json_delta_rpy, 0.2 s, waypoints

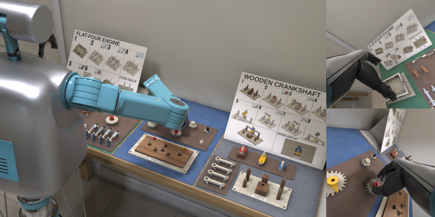R 451 -441 49, 0 0 -100, -4 -100 0, 30, tips 15 25 125, 21 71 126, 4 69 126. L 441 135 316, 0 0 -100, -100 0 0, 96, tips 15 12 123, 21 -106 124, 4 -106 125. Base. Camera -837 -711 1067, 79 21 -58, 27 -96 3

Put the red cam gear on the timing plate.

{"right": {"position": {"x": -0.5, "y": 0.3, "z": -10.8}, "rotation": {"roll": 0.0, "pitch": 0.0, "yaw": 0.1}, "grip": 0.21, "thumb": {"thumb_x": 0.0, "thumb_y": 5.0, "thumb_z": 0.0}, "index": {"index_x": 0.0, "index_y": -7.2, "index_z": 0.0}, "middle": {"middle_x": 0.0, "middle_y": -6.1, "middle_z": 0.0}}, "base": {"forward": 0.0, "left": -0.3, "turn_left": 0.0}}
